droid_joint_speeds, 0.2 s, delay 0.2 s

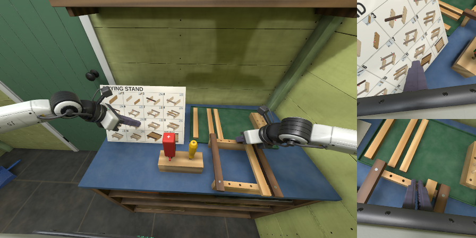R joints 90 63 -110 117 -126 51 55, 511 -255 886, 50 12 -86, 23 -97 0, 6. L joints 82 73 -92 117 -100 43 5, 509 233 952, 48 -41 -77, -65 -76 0, 0. Torso joints 385. Base. Head 5 45. Camera 150 8 1357, 71 6 -71, 9 -100 0

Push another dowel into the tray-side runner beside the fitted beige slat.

[0.02, 0.00, 0.01, -0.01, 0.07, 0.00, -0.05, 0.83, 0.00, 0.00, 0.00, 0.00, 0.00, 0.00, -0.01, 1.00, 0.001, 0.000, 0.000, 0.00, 0.00, 0.00]
